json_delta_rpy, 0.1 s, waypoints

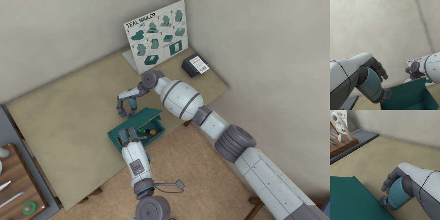R 806 -179 53, -46 41 -79, 85 45 -27, 14, tips 22 41 153, 30 76 154, 6 76 154. L 627 -102 295, 61 -35 -71, -77 -5 -63, 30, tips 22 -33 153, 30 -84 154, 6 -83 155. Base. Camera 487 8 950, 22 -37 -90, -62 -77 16

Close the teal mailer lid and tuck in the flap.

{"right": {"position": {"x": -0.4, "y": 0.4, "z": 0.2}, "grip": 0.11, "thumb": {"thumb_x": 0.1, "thumb_y": -0.2, "thumb_z": 0.0}, "middle": {"middle_x": 0.0, "middle_y": 0.9, "middle_z": 0.1}}, "left": {"position": {"x": 14.1, "y": -10.2, "z": -19.8}, "thumb": {"thumb_x": 0.1, "thumb_y": 0.2, "thumb_z": 0.0}}, "base": {"forward": 0.0, "left": 0.7, "turn_left": 0.0}}
